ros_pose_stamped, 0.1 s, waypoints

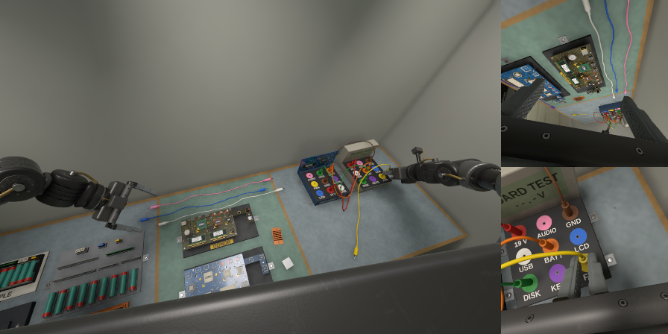R 513 -703 81, 58 -1 -82, -1 -100 0, 11. L 420 290 204, 0 -57 -82, 90 -35 24, 110. Base. Head -9 53. Camera 124 -11 766, 60 -9 -80, -15 -99 0
right_pose: {position: {x: 0.5134, y: -0.7032, z: 0.0812}, orientation: {x: 0.953, y: -0.004, z: 0.302, w: 0.002}}
right_gripper: {position: 0.0111}
left_pose: {position: {x: 0.4200, y: 0.2899, z: 0.2042}, orientation: {x: 0.805, y: 0.511, z: -0.161, w: 0.254}}
left_gripper: {position: 0.1100}
base: {forward: 0.0000, left: 0.0000, turn_left: 0.000}
head: {pan: -0.148, tilt: 0.921}

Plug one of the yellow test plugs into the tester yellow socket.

right_pose: {position: {x: 0.5125, y: -0.7030, z: 0.0652}, orientation: {x: 0.954, y: -0.003, z: 0.300, w: 0.001}}
right_gripper: {position: 0.0002}
left_pose: {position: {x: 0.4210, y: 0.2892, z: 0.2044}, orientation: {x: 0.804, y: 0.513, z: -0.161, w: 0.253}}
base: {forward: 0.0009, left: 0.0000, turn_left: 0.000}
head: {pan: -0.143, tilt: 0.922}
